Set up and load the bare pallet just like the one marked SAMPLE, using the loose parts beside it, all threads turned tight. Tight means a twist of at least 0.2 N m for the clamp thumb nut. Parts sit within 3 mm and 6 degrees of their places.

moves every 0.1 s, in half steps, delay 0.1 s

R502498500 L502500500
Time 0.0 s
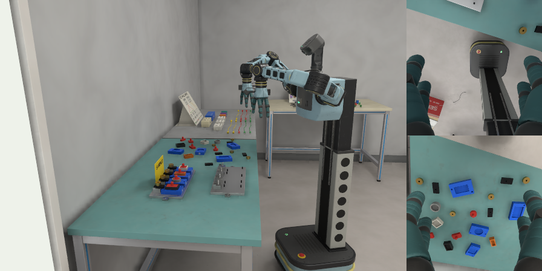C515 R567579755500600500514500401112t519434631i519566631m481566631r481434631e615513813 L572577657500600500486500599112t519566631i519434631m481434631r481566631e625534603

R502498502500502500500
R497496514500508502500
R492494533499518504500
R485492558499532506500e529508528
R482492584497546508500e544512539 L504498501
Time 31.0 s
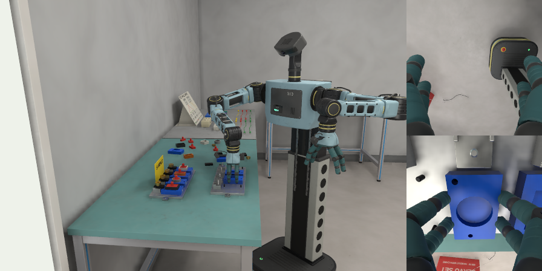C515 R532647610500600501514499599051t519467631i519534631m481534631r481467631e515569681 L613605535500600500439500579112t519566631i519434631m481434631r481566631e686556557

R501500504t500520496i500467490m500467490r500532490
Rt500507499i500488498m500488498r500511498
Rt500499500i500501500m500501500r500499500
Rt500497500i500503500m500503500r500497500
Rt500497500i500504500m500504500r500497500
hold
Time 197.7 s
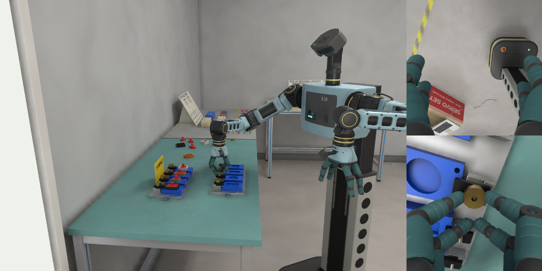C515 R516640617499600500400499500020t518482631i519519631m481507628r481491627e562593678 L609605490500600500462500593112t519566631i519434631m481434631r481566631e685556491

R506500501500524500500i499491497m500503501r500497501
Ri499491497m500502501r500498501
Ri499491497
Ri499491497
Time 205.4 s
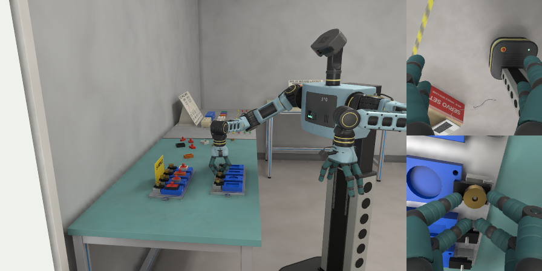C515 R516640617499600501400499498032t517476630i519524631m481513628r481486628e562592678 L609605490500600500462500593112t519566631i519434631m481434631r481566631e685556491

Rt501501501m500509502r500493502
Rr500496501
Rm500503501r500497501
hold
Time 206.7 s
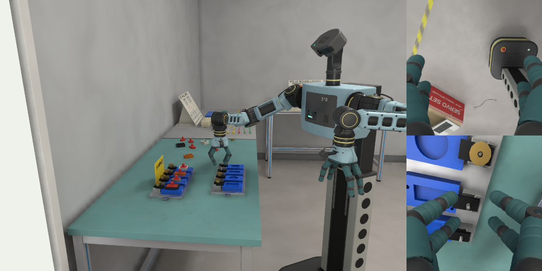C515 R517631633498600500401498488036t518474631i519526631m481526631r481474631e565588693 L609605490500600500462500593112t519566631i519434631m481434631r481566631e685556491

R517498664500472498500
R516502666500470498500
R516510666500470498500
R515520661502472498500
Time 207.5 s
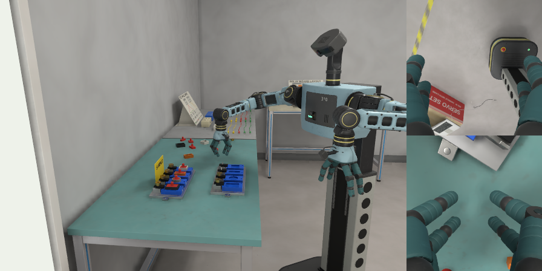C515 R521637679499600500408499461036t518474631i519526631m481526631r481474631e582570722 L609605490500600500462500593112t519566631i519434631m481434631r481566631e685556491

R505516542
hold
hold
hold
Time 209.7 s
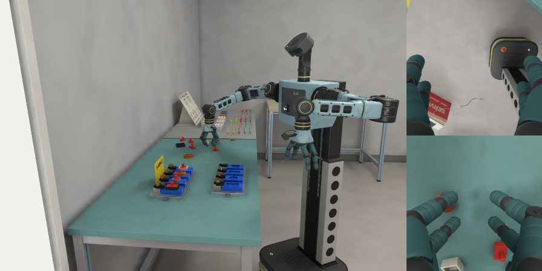C515 R505640740499600500410499457036t518474631i519526631m481526631r481474631e569565778 L593605544500600500462500593112t519566631i519434631m481434631r481566631e669556544

hold
hold
hold
hold
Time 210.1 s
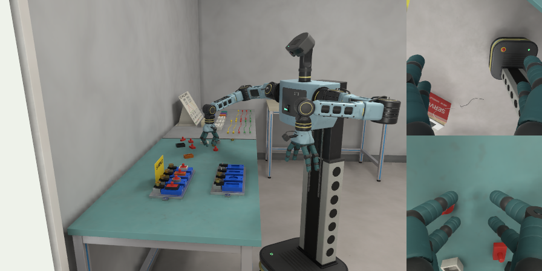C515 R506640740499600500410499457036t518474631i519526631m481526631r481474631e570565778 L593605544500600500462500593112t519566631i519434631m481434631r481566631e669556544

hold
hold
hold
hold
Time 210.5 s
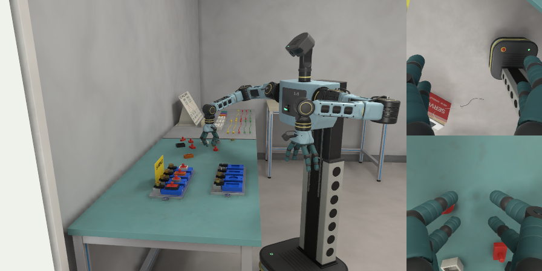C515 R506640739499600500410499457036t518474631i519526631m481526631r481474631e570565778 L593605543500600500462500593112t519566631i519434631m481434631r481566631e669556544

R502490500
R502476500
R502456500
R502440500
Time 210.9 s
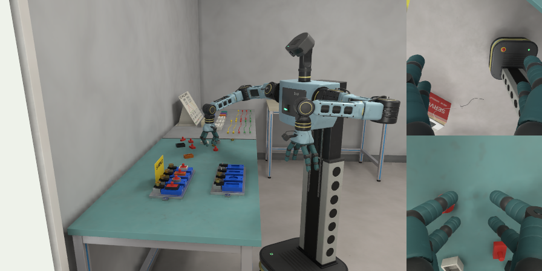C515 R505638740499600500409499457036t518474631i519526631m481526631r481474631e570564778 L593605543500600500462500593112t519566631i519434631m481434631r481566631e669556544

R502430500
R502426500
R502436500
R502452502
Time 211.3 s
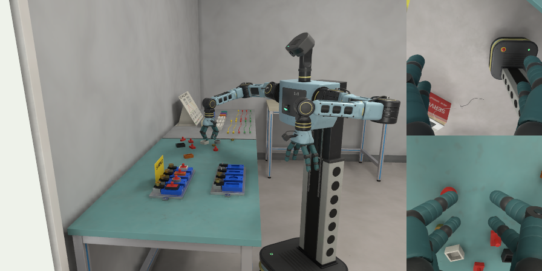C515 R505627739499600500410499457036t518474631i519526631m481526631r481474631e571559779 L593605543500600500462500593112t519566631i519434631m481434631r481566631e669556544

R504470501
hold
hold
hold
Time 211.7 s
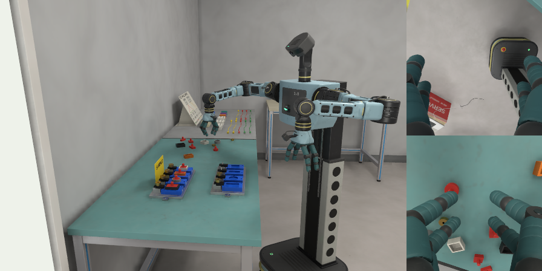C515 R506622740499600500410499457036t518474631i519526631m481526631r481474631e571558780 L593605543500600500462500593112t519566631i519434631m481434631r481566631e669556544

hold
hold
R499498504
R498496512502496500500
R496492522504492501500
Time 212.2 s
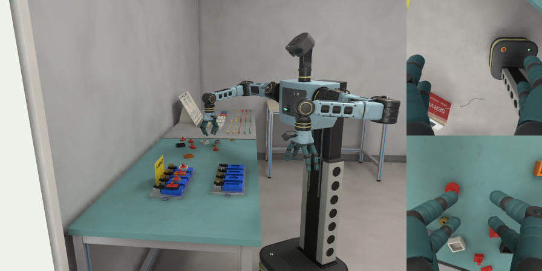C515 R506622740499600500410499457036t518474631i519526631m481526631r481474631e571558780 L593605543500600500462500593112t519566631i519434631m481434631r481566631e669556544

R493488535506488501500
R491484549508484503500
R492482566508480501500e513478508
R494480578508480501500e521486510 Le498502500
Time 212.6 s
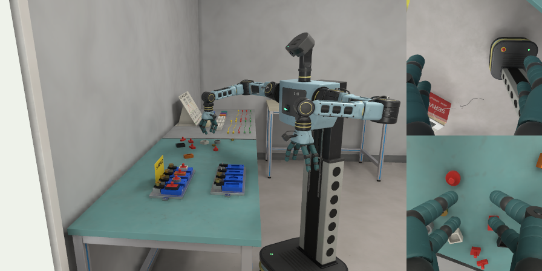C515 R504620747498600503414500450036t518474631i519526631m481526631r481474631e573555780 L593605543500600500462500593112t519566631i519434631m481434631r481566631e669556544

R500482587506478501500e526492513 Le498500500
R505486592504478499500e532496516
R513494596502480498500e534502514 Le498498500
R520502591500480498500e536508515 Le498496500
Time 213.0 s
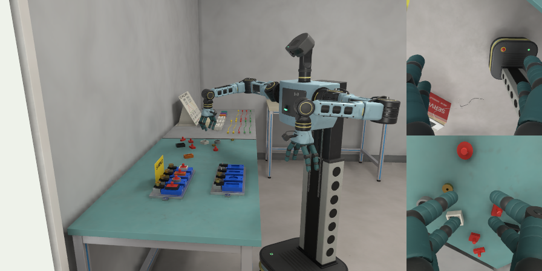C515 R504618761497600506420501440036t518474631i519526631m481526631r481474631e577554782 L593605543500600500462500593112t519566631i519434631m481434631r481566631e669556544

R524508582498482498500e534512514
R526516568494482497500e530518512 Le498498500
R527520554493484495500e527522509 Le498498500
R523520541492486497500e522520504
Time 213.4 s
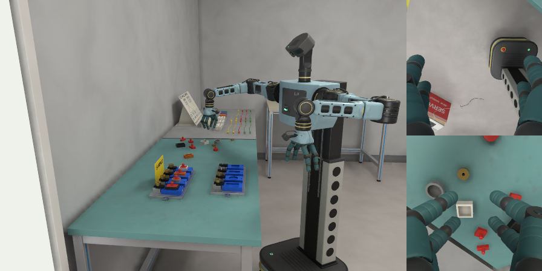C515 R507619772498600504426501433036t518474631i519526631m481526631r481474631e582555784 L593605543500600500462500593112t519566631i519434631m481434631r481566631e669556544

R519518528494490497500e514518503
R513514517496494499500e510514500
R509508508498496500500
hold
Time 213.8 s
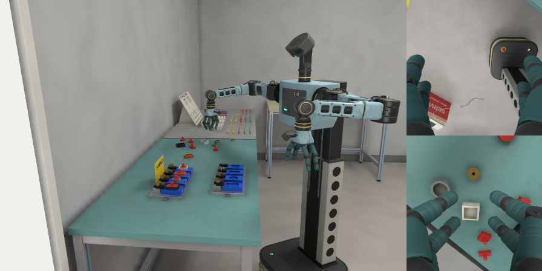C515 R509622777500600500430500429036t518474631i519526631m481526631r481474631e585558785 L593605543500600500462500593112t519566631i519434631m481434631r481566631e669556544

hold
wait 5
R502496498
hold
hold
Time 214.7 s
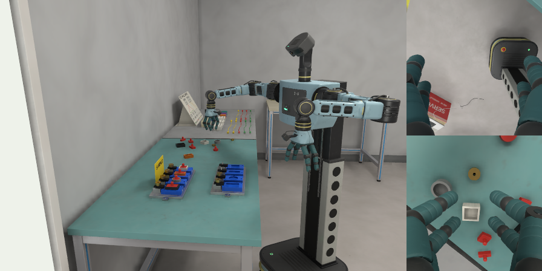C515 R509622777500600500430500428036t518474631i519526631m481526631r481474631e585559785 L593605543500600500462500593112t519566631i519434631m481434631r481566631e669556544

hold
hold
R502514500
R502532500
R502564500
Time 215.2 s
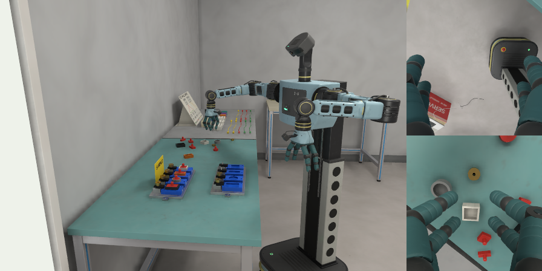C515 R509623777500600500430500428036t518474631i519526631m481526631r481474631e585558785 L593605543500600500462500593112t519566631i519434631m481434631r481566631e669556544

R504586501
R504584501498500500500
R504568501
R504542501
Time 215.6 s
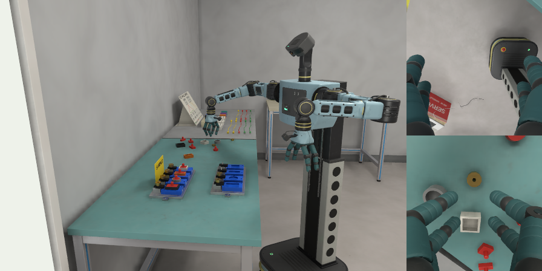C515 R509636777501600500430500428036t518474631i519526631m481526631r481474631e582559784 L593605543500600500462500593112t519566631i519434631m481434631r481566631e669556544

hold
hold
hold
hold
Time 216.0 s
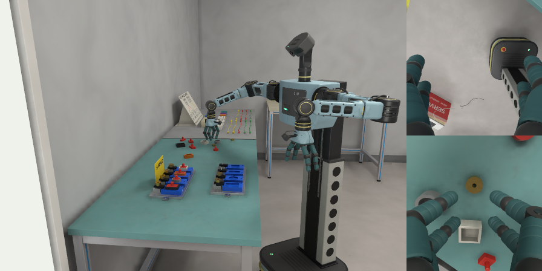C515 R510640777500600499430500428036t518474631i519526631m481526631r481474631e581559784 L593605543500600500462500593112t519566631i519434631m481434631r481566631e669556544

R502518498502500500500
R502538498
R502552500
R502554500502502502500
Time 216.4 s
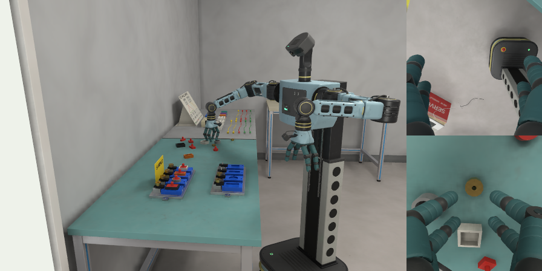C515 R510644777501600500430500428036t518474631i519526631m481526631r481474631e579559783 L593605543500600500462500593112t519566631i519434631m481434631r481566631e669556544

R502544500
R502530500
R502516500
hold
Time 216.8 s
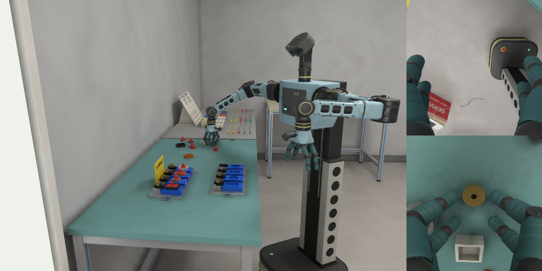C515 R510650777500600501430500429036t518474631i519526631m481526631r481474631e577559782 L593605543500600500462500593112t519566631i519434631m481434631r481566631e669556544

hold
Rt500505500i500495500m500496500r500505500
hold
Rt500505500i500495500m500496500r500505500
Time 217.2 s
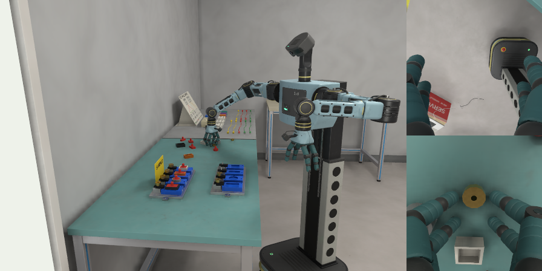C515 R509651777500600501430500429032t518476631i519524631m481525631r481476631e577559782 L593605543500600500462500593112t519566631i519434631m481434631r481566631e669556544

Rt500505500i500495500m500496500r500505500
Rt500505500i500495500m500496500r500505500
Rt500501500i500499500m500496500
Rt500505498i500492497m500495498r500506498
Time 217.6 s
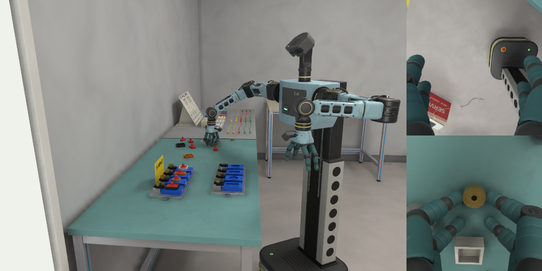C515 R510651777500600501430500429024t518480632i519520632m481520631r481482631e577559782 L593605543500600500462500593112t519566631i519434631m481434631r481566631e669556544

Rt500514494i500478491m500482493r500518492
Rt500521490i500468484m500473486r500528485
Rt500519492i500470485m500478489r500522488
Rt500517493i500472487m500488494r500512494
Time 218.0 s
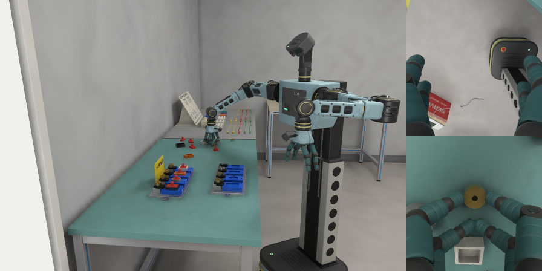C515 R509651777500600501430500429020t518483630i519519631m481506626r481496625e577559782 L593605543500600500462500593112t519566631i519434631m481434631r481566631e669556544

Rt500515495i500474489m500490496r500510496
Rt500514495i500475489m500491496r500508496
Ri500476490m500492497r500507497
Rt500513496i500478491m500494497r500506497
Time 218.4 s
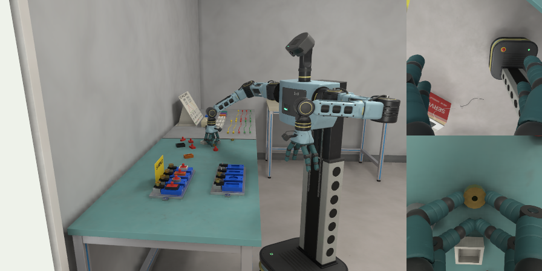C515 R510651777500600501430500429020t518482630i519519631m481507627r481495626e577559782 L593605543500600500462500593112t519566631i519434631m481434631r481566631e669556544

R502496498t500511496i500480492m500496498r500504498
R503484496500498500500t501511497i500481493m500496499r500503499
R503466492500494500500t501510497i500482493m500497499r500502499
R505436472500480500500i500483494m500498499
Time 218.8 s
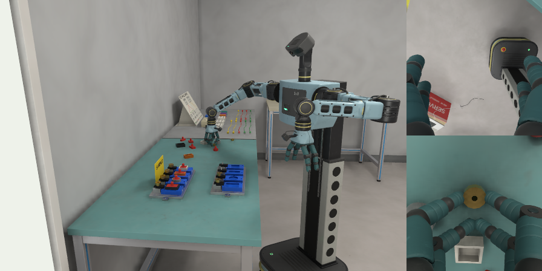C515 R510650777500600501430500428020t518482630i519519631m481507627r481495627e577559782 L593605543500600500462500593112t519566631i519434631m481434631r481566631e669556544

R506410446500462500500t500510497i500484494m500499499r500501499
R508402410500438500500t500509498i500485495
R512412378500416498500i500486495m500501500r500499500
R515438354500400498500t500508497
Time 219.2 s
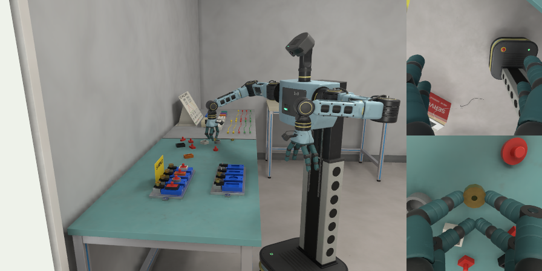C515 R511635764499600501454500411021t519482631i519519631m481508627r481494627e582558784 L593605544500600500462500593112t519566631i519434631m481434631r481566631e669556544

R515464340500390498500i500487496m500501501r500499501
R516484334500386498500t500507498i500488496m500502501r500498501
R517492330500384498500i500487496m500500501r500499501
R519496331498384498500t500508498i500485495m500499500r500501500
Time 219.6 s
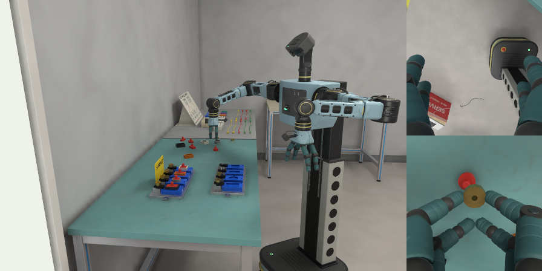C515 R513631739499600502513502401021t519481631i519519631m481510628r481492628e574558781 L593605543500600500462500593112t519566631i519434631m481434631r481566631e669556544

R519498331498382498500i500486495e408498448
R519498331498382500500i500488496r500501500e402494435
R517498330498382500500t500507497i500489496m500502500r500498500e399492420
R517498332498384500500t500506498i500490497m500503501r500497501e401492409
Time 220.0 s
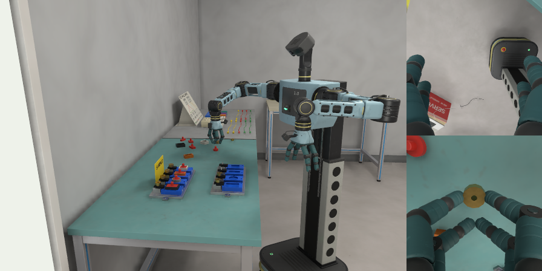C515 R515631711500600501571501430021t519481631i519519631m481509628r481493628e559557771 L593605543500600500462500593112t519566631i519434631m481434631r481566631e669555544

R517498332498384500500i500491497m500504501r500496501
R519500333498384500500t500507498i500488496m500501500r500499500
R519500333498384500500t500510497i500485494m500496498r500504498
R519500333500384500500t500511496i500483493m500493497r500507497
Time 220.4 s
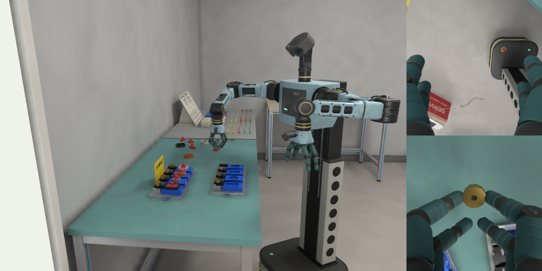C515 R518631684500600501599500487021t519481631i519519631m481511628r481491628e544557754 L593605543500600500462500593112t519566631i519434631m481434631r481566631e669556544

R517498330498384500500i501482493m500493497r500507497e439500355
R517498330498384500500m500496499r500504499e453498347
R519498333498384500500t500510497i501483494m500498499r500502499
R518498337498388500500i501484494
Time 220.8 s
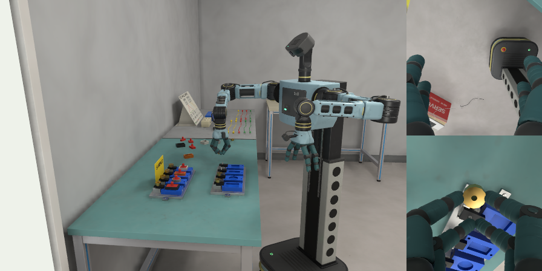C515 R520631657500600501587499549020t519482631i519518631m481508627r481494627e536557730 L593605543500600500462500593112t519566631i519434631m481434631r481566631e669556544

R517500344498394500500i501485495m500499500r500501500
R514506366498410500500t500509497i501485495
R513516397498428502500i501486495m500500501r500500501
R508524434496452501500t500508498i501486495
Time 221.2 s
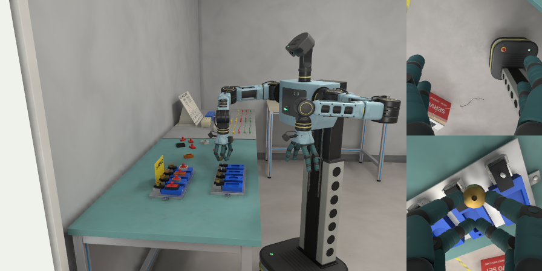C515 R523632635500600502550498586021t519482631i519519631m481508628r481494627e536560708 L593606543500600500462500593112t519566631i519434631m481434631r481566631e669556544

R504528466i501487495m500501500r500499500
R500520488498488502500t500507498i501488496r500499500
Ri501489496m500502500r500498500
Rt500506498i501490497m500503501r500497501
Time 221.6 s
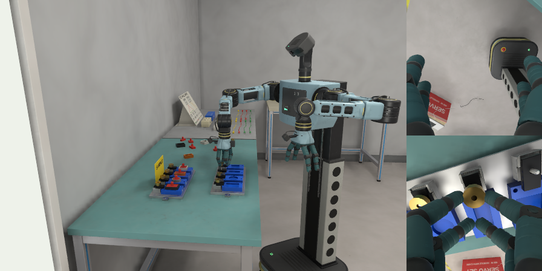C515 R523635630500600501540499592021t519481631i519519631m481509628r481493628e537562703 L593605543500600500462500593112t519566631i519434631m481434631r481566631e669556544

Ri501490497
Rt500507498i501489496m500501500r500499500
Ri501487495m500498499r500502499
Rt500508498i501487496
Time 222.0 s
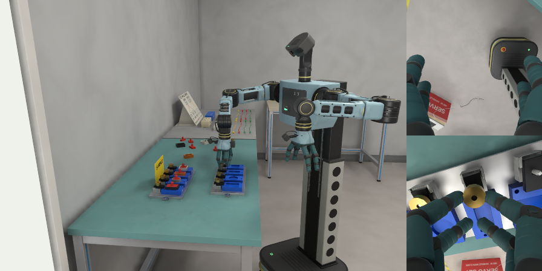C515 R523636630499600501539499592021t519481631i519519631m481511628r481491628e537563703 L593605543500600500462500593112t519566631i519434631m481434631r481566631e669556544

Rt500509497i501486495m500497499r500503499
R501500504i501486495
R501500506i501486495
Rt500508498i501487496m500501500r500499500
Rt500507498i501488496
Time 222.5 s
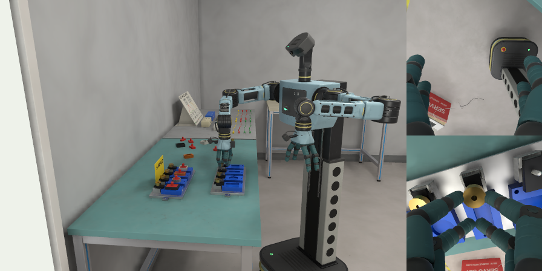C515 R523636630499600501539500592021t519482631i519519631m481509627r481493627e537563703 L593605543500600500462500593112t519566631i519434631m481434631r481566631e669556544

Ri501488496m500502501
Ri501489496r500499501
Ri501488496
Ri501488496
R502500502i501488496
R502504502i501489496
R504508501t500506498i501489497r500499500
